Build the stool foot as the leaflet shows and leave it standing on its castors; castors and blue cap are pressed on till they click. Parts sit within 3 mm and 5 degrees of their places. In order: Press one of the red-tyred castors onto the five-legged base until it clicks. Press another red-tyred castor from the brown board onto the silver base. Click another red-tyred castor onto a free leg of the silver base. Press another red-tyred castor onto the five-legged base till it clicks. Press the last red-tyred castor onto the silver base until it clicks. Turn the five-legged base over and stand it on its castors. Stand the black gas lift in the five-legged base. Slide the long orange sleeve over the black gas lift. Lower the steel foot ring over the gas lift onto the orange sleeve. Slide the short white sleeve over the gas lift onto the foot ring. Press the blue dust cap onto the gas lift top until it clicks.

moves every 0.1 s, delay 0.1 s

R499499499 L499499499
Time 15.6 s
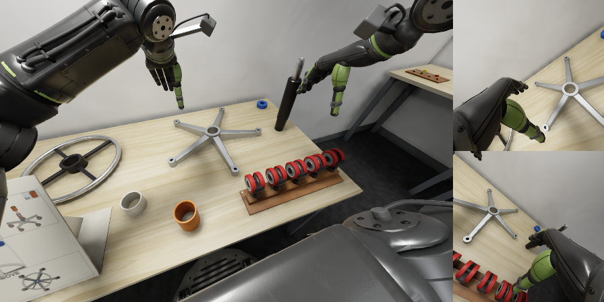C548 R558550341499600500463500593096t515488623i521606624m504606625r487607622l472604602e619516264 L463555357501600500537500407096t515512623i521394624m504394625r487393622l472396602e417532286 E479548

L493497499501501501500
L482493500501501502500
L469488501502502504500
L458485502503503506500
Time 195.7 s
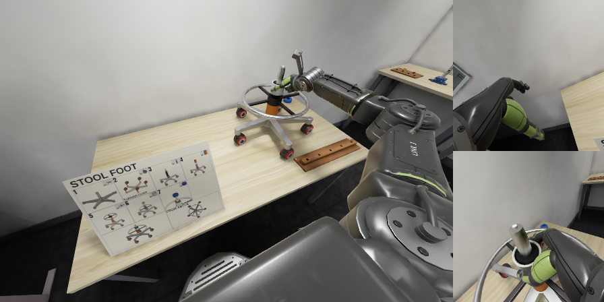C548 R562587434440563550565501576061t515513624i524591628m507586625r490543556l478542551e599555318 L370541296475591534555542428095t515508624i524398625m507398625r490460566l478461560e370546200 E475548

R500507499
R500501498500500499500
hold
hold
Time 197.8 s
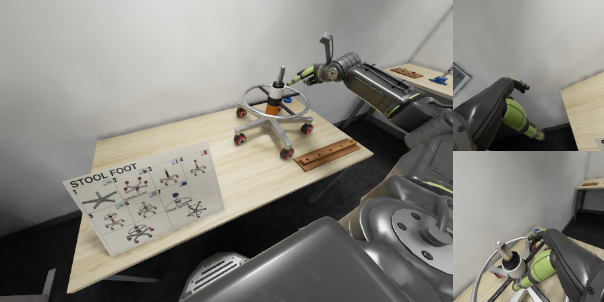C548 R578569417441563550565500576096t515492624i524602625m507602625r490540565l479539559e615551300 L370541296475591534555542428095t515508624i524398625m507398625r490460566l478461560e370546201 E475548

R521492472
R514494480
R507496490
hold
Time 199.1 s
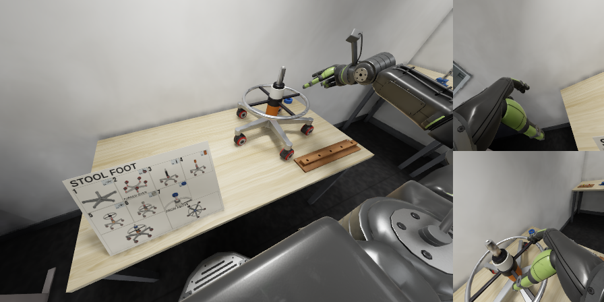C548 R587566407441563550564499576095t515492624i524602625m507602625r490540566l479539559e622550292 L370541297475591534555542428095t515508624i524398625m507398625r490460566l478461560e372546201 E475548

B499470514
B499465517
B499461519
B499456521
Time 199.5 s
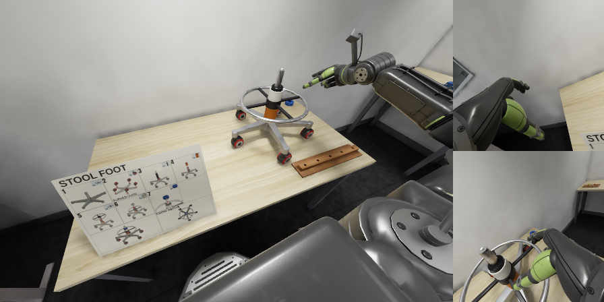C548 R586566407441563550564500576095t515492624i524602625m507602625r490540566l479539559e620550292 L370541296475591534555542428095t515508624i524398625m507398625r490460566l478461560e370546201 E475548

B499452523
B499448525
B499444527
B499441529
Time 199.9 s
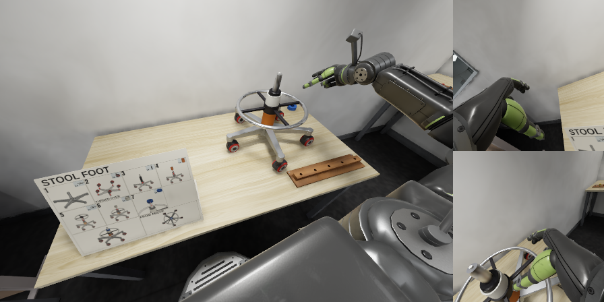C548 R586566407441563550564500577095t515492624i524602625m507602625r490540566l479539559e622550294 L370541296475591534555542428095t515508624i524398625m507398625r490460566l478461560e373546201 E475548

B499438530
B499436531
B499435531
B499435532
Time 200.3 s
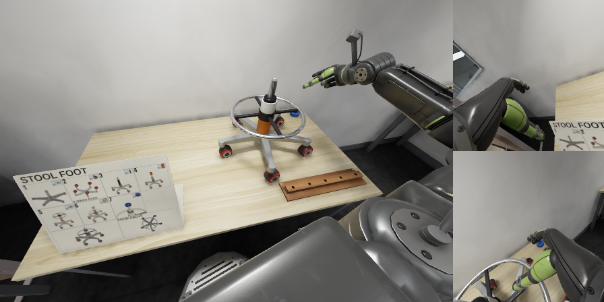C548 R586566407441563550564500577095t515492624i524602625m507602625r490540566l479539559e622550294 L370541296475591534555542428095t515508624i524398625m507398625r490460566l478461560e373546201 E475548

B500434532
B500434532
B499435531
B499437531
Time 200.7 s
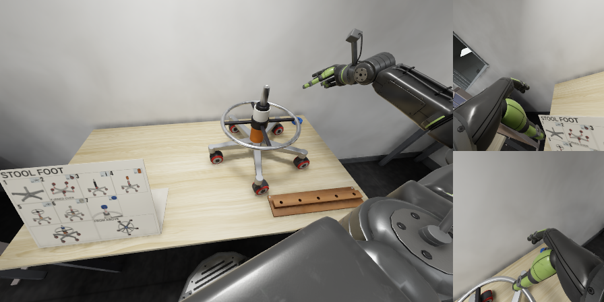C548 R586566407441563550564500577095t515492624i524602625m507602625r490540566l479539559e622550294 L370541296475591534555542428095t515508624i524398625m507398625r490460566l478461560e373546201 E475548

B499438530
B499440529
B499443527
B499447525
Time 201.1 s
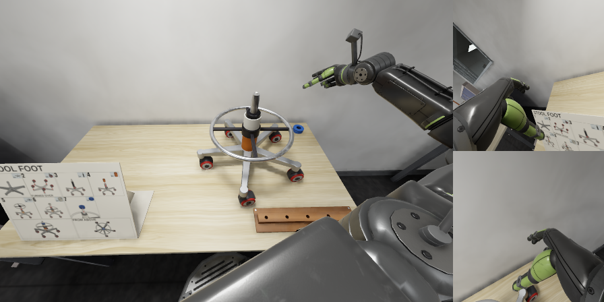C548 R586566407441563550564500577095t515492624i524602625m507602625r490540566l479539559e622550294 L370541296475591534555542428095t515508624i524398625m507398625r490460566l478461560e373546201 E475548

B499451524
R498498499500500500500 B499455522
B499460520
B499465517
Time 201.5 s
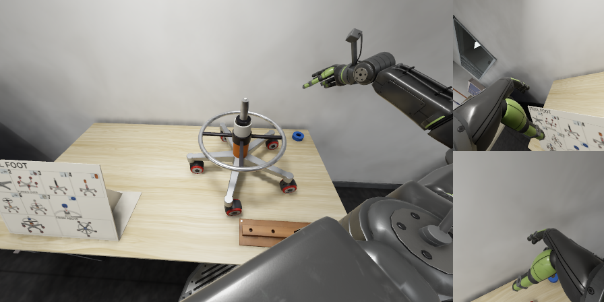C548 R586566407440563550564500577095t515492624i524602625m507602625r490540566l479539559e621550293 L370541296475591534555542428095t515508624i524398625m507398625r490460566l478461560e371546200 E475548

R498498499 B499470515
B499476511
B499481509
B499487506
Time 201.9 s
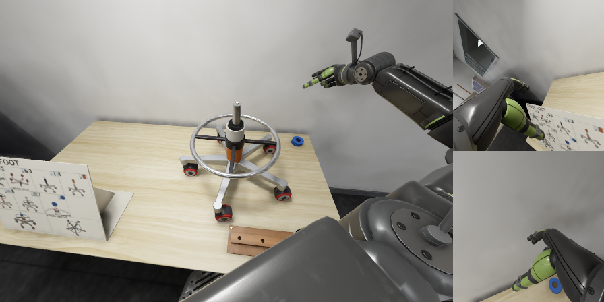C548 R586566407440563550564500577095t515492624i524602625m507602625r490540566l479539559e620550292 L370541296474591534555542428095t515508624i524398625m507398625r490460566l478461560e370546200 E475548

B500493503
hold
hold
hold
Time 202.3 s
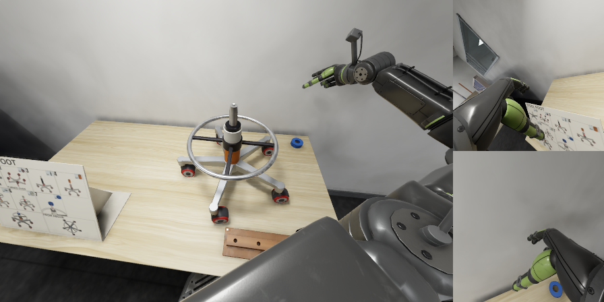C548 R586566407440563550564500577095t515492624i524602625m507602625r490540566l479539559e619550291 L370541296475591534555542428095t515508624i524398625m507398625r490460566l478461560e369546200 E475548

hold
hold
hold
hold
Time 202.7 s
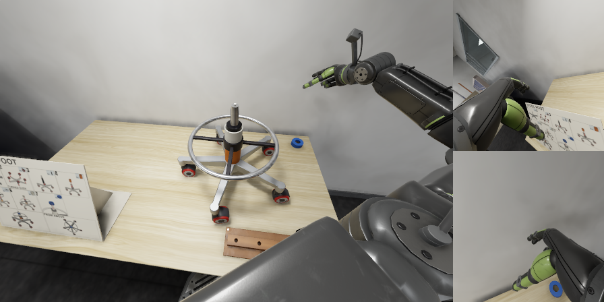C548 R586566407440563550564500577095t515492624i524602625m507602625r490540566l479539559e620550291 L370541296475591534555542428095t515508624i524398625m507398625r490460566l478461560e370546201 E475548

hold
R502510498499501499500t500502500i500498500
R505524496497503497500t500508502i499495501m499496500r500500499
R509537495495504496500t500502500i500498500m499497500r499500500
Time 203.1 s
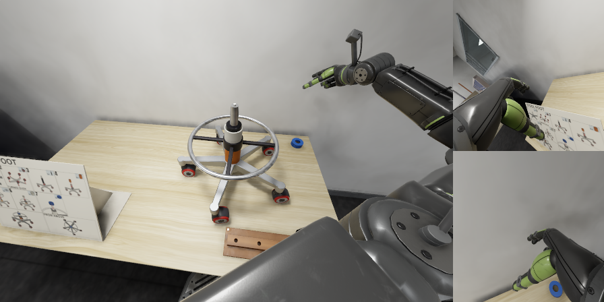C548 R587570407442564550565500576093t515493624i524601625m507602625r490540566l479539559e620550291 L370541296475591534555542428095t515508624i524398625m507398625r490460566l478461560e370546201 E475548

R511545494495505495500t500509502i500496501m500495501r500500499l500500499
R512549494495506494500t500498499i500501500m500499500r500500501l500500501
R511550494494506494500m500501500
R510549494494506495500
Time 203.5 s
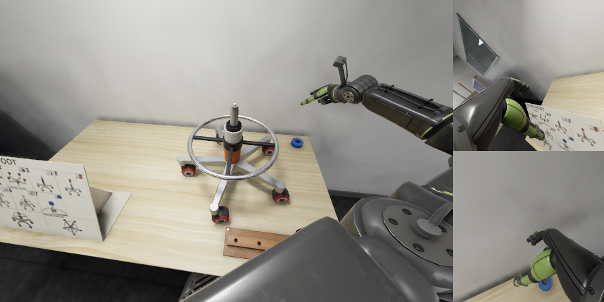C548 R592590405451572549571501570085t515498625i524598626m506598626r490540566l478539559e620551291 L370541296475591534555542428095t515508624i524398625m507398625r490460566l478461560e370546201 E475548

R511549494494506494500
R512550494494506494500
R511550494494506494500
R511549494494506494500
